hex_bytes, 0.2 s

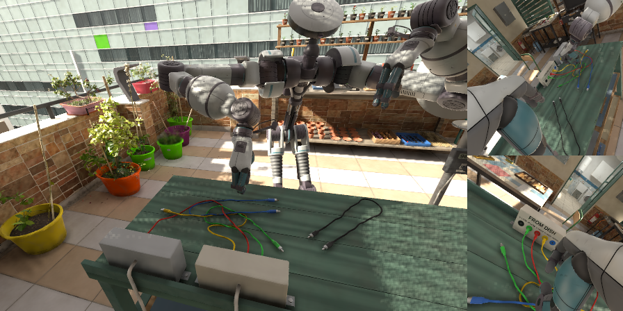R 15 431 579, -1 100 0, -30 0 -95, 9, tips 24 37 133, 26 79 135, 9 54 93. L 489 176 690, 1 100 1, 76 -1 64, 119, tips 22 14 152, 30 -130 154, 6 -130 154. Base. Camera 568, -2 47 88, 100 4 0

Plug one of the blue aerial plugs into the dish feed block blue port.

99B6E89597F58085C2EB9800800800800800800800800800800800800800800800000800800800800800800800800800800800800
